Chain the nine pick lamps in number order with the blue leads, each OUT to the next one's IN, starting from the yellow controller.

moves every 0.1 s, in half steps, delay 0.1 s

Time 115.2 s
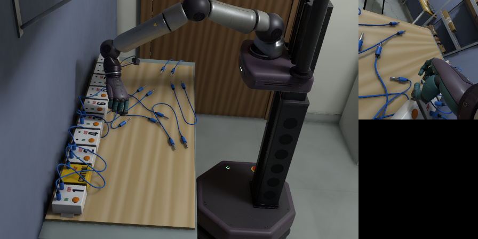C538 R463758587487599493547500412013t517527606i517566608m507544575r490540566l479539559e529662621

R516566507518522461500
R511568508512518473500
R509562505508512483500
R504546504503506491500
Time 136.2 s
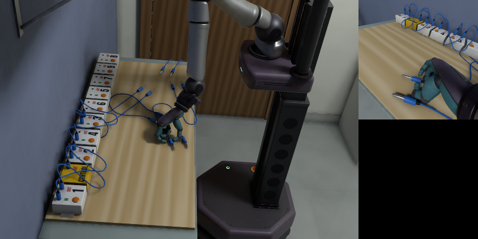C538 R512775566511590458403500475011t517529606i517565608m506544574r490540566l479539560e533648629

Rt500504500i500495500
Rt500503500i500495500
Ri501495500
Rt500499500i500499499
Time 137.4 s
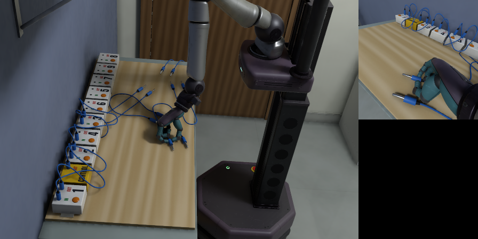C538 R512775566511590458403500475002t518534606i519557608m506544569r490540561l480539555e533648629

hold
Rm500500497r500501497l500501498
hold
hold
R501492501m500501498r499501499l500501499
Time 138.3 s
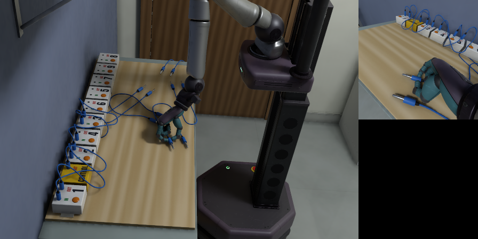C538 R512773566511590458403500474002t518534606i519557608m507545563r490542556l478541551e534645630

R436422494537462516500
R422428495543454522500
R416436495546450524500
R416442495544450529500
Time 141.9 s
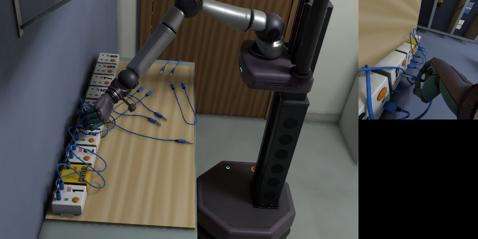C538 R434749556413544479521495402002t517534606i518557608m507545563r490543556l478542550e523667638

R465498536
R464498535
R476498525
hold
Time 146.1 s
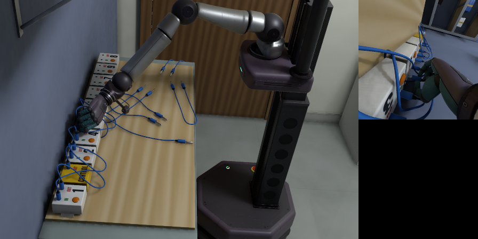C538 R427755562412543479521494402007t517532607i518562608m507544572r490541563l479539557e521675639

R502472504511500503500t500497499i500502500m500500501r500500502l500500502
R502478504i500499500m500500501
R503486503t499499498
Rt499500499
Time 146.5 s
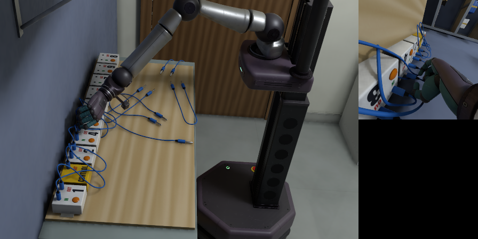C538 R427751562412544481521500402011t518528607i518565608m507544574r490540566l479539560e522670638

hold
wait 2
Rt500504500i501495500
hold
Ri500495500
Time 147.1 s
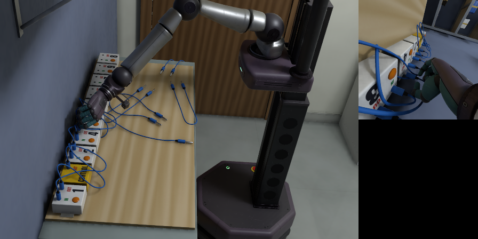C538 R427751562412544481521500402008t518530606i518562608m507544574r490540566l479539560e522670638

Rt500503500i500495500
Ri500495500
Rt500502500i501495500
Rt500503501i501495500
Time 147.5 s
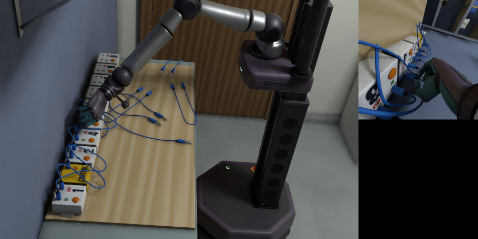C538 R427751562412544481521500402001t518534606i519556608m507544574r490540566l479539560e522670638

Rt500503501i500501500
Rt500503500
Rt500503497i500495497
Rt502513492i503484491m500500497r500500497l500501498
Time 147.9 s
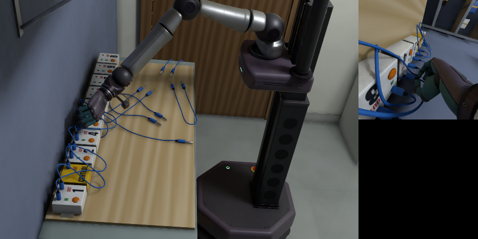C538 R427751562412544481521500402000t518537607i519556608m507544574r490540566l479539560e522669638

Rt503520485i505477484l501500497
Rt504524483i506477481m500500497r500500497l501500497
Ri506477481m500500497r500500497l501501497
Rm500500497r500500497l501500497
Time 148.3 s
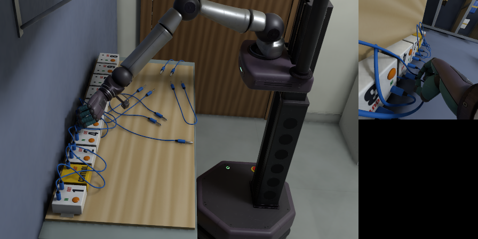C538 R427750562412543481521500402000t518538605i519552607m507544571r490540563l479539557e522670638

Ri506477481m500500497r500500497l500500498
Rt504524482m500500497r500500497l500500498
R503506503e496512507
R503514503i506476481m500500497r499501497l500501498e494518506
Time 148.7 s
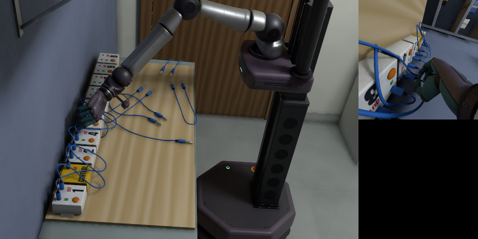C538 R427750562412543481521500402000t518538606i519552607m507544568r491540560l479540554e522669638

R503522503
R504528504i506476480m500500497l500501498
R504536504
R504538504t505524482m500501498r500501499l500501499
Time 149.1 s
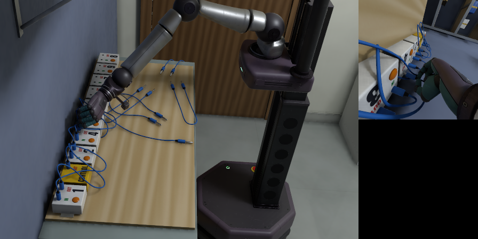C538 R427751562412543481521500402000t517539605i519552608m507544565r490541557l478541552e521671639

R504538504
hold
Rr500502499
hold
hold
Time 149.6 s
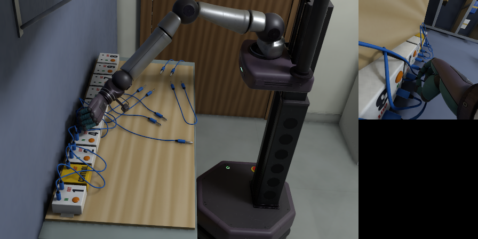C538 R427754562412543481521499402000t516539605i519553608m507545563r490542556l478542551e521673638

R504510504t505522485i505478483m500500501r500500501
R504502504t503510495i502491492m499499505r500500503l501499503
Rt502496501i500506499m499499509r500498507l501498507
Rt501490501i498512500m499501508r500498508l500498505
Rt501488502i497513500m500500506r500498506
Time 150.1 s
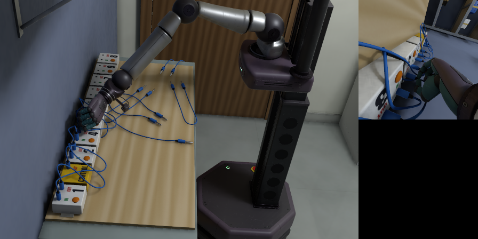C538 R427754562412543481521500402000t516539605i520553608m506544566r490543558l478541553e521673638

R503496503i497511501m500499504l500500502
R513490504t500497500i498507500m500499502r500500502
R526484508500500500500t500498500
R550470512501502493500r500500501l501500501
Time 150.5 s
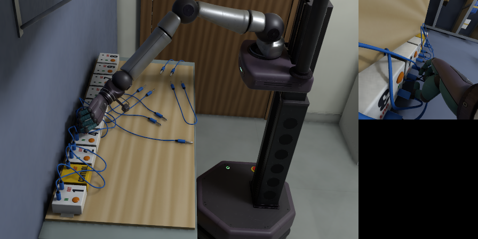C538 R427755562412544481521500402011t518529607i517567607m506544574r490540565l478539558e521672639

R575458514503506486500i499500500
R598448511505512472500i500497500
R609446508506518459500t500501500i500496500
R613454506506524448500
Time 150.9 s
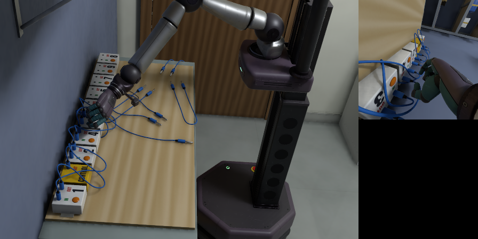C538 R438749564415550485518500402014t518527606i517569607m506544574r490540566l479539559e524660641

R616466506506526442500i500498500
R620480507503526439500
R625492509503526439500
R630504509500526439500i500499500
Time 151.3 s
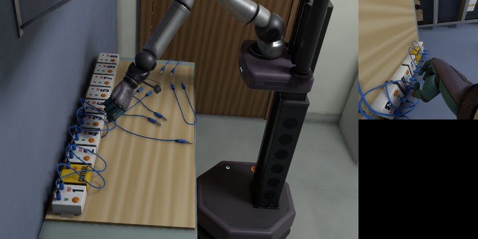C538 R455744565430571496505499400011t518529606i517566608m506544574r490540566l479539559e532644644

R632512510497526439500
R633518511493526441500
R632522513490526441500
R632524513489526442500
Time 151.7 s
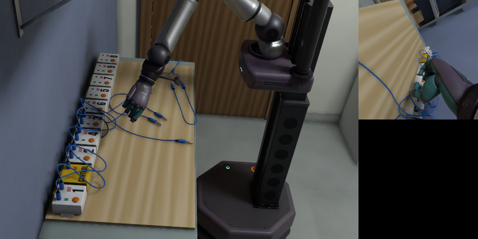C538 R480746567463593504488499401011t517529606i517566608m506544574r490540566l479539559e535639649

R633528514489526442500
R632528516487526444500
R625528514485524447500
R604522513486520456500
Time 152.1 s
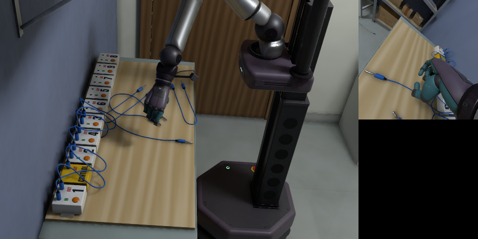C538 R500751568491600502474499403011t517529606i517566608m506544574r490540566l479539559e535639655

R578518511488516466500
R548510507
hold
hold
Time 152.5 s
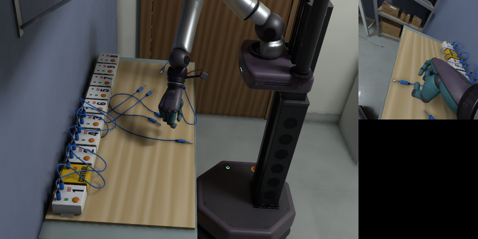C538 R518755570516598493463500407011t517529606i517566608m506544574r490540566l479539559e534643661

hold
hold
R504512498497492492500
R507528496494484483500
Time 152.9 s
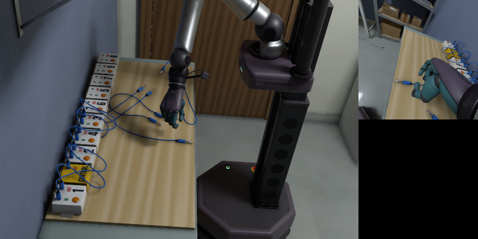C538 R519755570518598493462500407011t517529606i517566608m506544574r490540566l479539559e534643662

R508552494492472470500
R510570493488464463500
R511582494489468465500
R511582494492476473500
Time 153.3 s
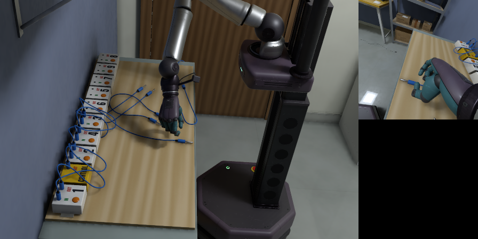C538 R521764569535593493478501402011t517529606i517566608m506544574r490540566l479539559e525663671

R508564497
R507544498
R504522501499498499500
hold
